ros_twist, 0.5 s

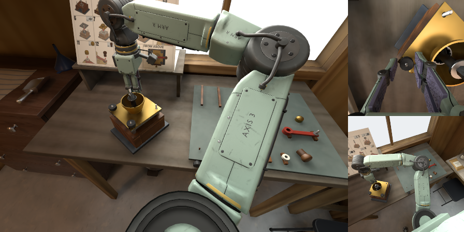R 655 202 133, 0 0 -100, -100 -1 0, 34. Base. Camera 234 10 488, 66 9 -75, 13 -99 0

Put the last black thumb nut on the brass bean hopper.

twist: {linear: {x: 0.000, y: -0.001, z: 0.152}, angular: {x: 0.00, y: 0.00, z: 0.00}}
gripper: {position: 0.033}
cmd_vel: {linear: {x: 0.000, y: 0.000}, angular: {z: 0.000}}
